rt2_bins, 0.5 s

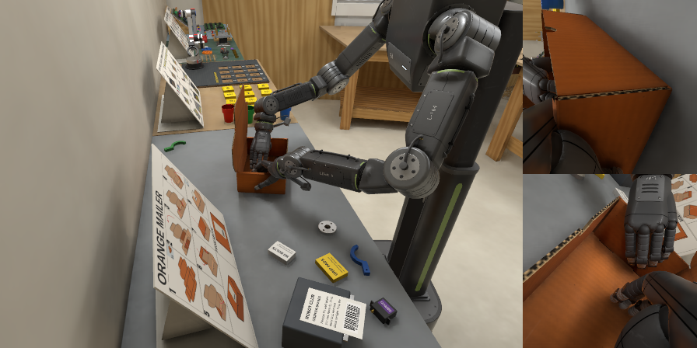R 496 -22 814, 2 0 -100, 17 99 0, 81, tips 12 -11 103, 18 89 104, 3 91 104, -11 90 102, -24 88 86. L 515 116 824, 67 7 -74, -3 100 7, 6, tips 8 -30 103, 17 -48 104, 4 -49 104, -11 -49 102, -23 -50 91. Base. Camera 496 975 1463, 1 -82 -57, -100 -1 -1

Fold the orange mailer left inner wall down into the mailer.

0 129 128 127 128 128 128 0 128 128 128 128 128 128 128 127 129 128 128 128 128 128 128 129 128 143 128 128 128 225 123 139 131 128 125 129 128 125 129 128 126 128 128 127 128 128 128 128
